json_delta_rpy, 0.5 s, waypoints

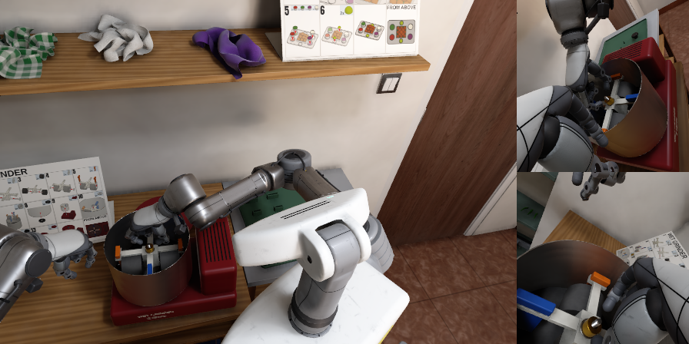R 570 9 1045, 3 0 -100, 68 73 2, 19, tips 16 26 122, 17 76 124, 7 47 80, -11 43 71. L 552 195 1128, 9 1 -100, -13 99 0, 10, tips 15 -32 134, 16 -70 136, 7 -46 80, -11 -43 71. Base. Camera -50 270 1915, 49 -55 -67, -69 -72 7

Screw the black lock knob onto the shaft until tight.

{"right": {"position": {"x": -0.4, "y": -0.2, "z": 56.8}, "rotation": {"roll": 0.0, "pitch": 0.1, "yaw": 0.0}, "thumb": {"thumb_x": 0.3, "thumb_y": 0.6, "thumb_z": 0.0}, "index": {"index_x": 0.6, "index_y": 0.5, "index_z": 0.0}, "middle": {"middle_x": 0.0, "middle_y": -0.1, "middle_z": 0.7}, "ring": {"ring_x": 0.0, "ring_y": 0.2, "ring_z": 0.5}}, "left": {"position": {"x": 0.0, "y": 0.3, "z": -0.1}, "thumb": {"thumb_x": -0.1, "thumb_y": -0.1, "thumb_z": 0.0}, "index": {"index_x": -0.2, "index_y": 0.4, "index_z": -0.1}, "middle": {"middle_x": 0.1, "middle_y": -0.3, "middle_z": -0.5}, "ring": {"ring_x": 0.0, "ring_y": 0.0, "ring_z": 0.1}}, "base": {"forward": 0.1, "left": 0.0, "turn_left": 0.0}}
